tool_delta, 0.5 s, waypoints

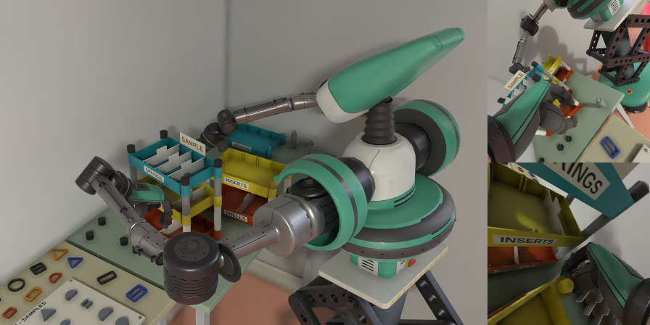R -145 892 1308, -8 100 -1, -99 -8 -12, 8, tips 14 33 125, 24 54 126, 6 57 126, -10 40 66, -22 39 59. L -183 783 946, 7 99 7, -79 10 -60, 24, tips 15 -27 124, 24 -66 126, 6 -67 125, -10 -41 66, -22 -39 59. Base. Camera 978, 2 53 84, 100 -3 0

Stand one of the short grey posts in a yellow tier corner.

R515485393500500500492t502511497i499496498m499494498r500500496l501500497 L500500500500500500499t500500500i500500500m500500500r500500500l500500499 B500500500
